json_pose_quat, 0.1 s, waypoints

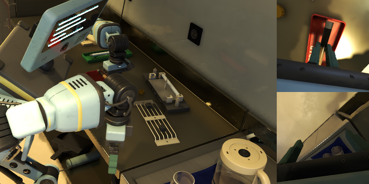R 424 -338 211, 0 0 -100, 0 100 0, 110. L 407 298 54, -1 1 -100, -83 -56 0, 15. Base. Camera 415 -1079 881, 6 85 -53, 99 -1 11
{"right": {"position": [0.424, -0.338, 0.211], "rotation": [0.000, 0.000, 1.000, 0.000], "gripper": 0.110}, "left": {"position": [0.407, 0.298, 0.054], "rotation": [0.001, -0.883, 0.470, 0.005], "gripper": 0.015}, "base": [0.000, 0.000, 0.000]}

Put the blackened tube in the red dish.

{"left": {"position": [0.405, 0.302, 0.052], "rotation": [0.001, -0.883, 0.470, 0.001], "gripper": 0.013}}
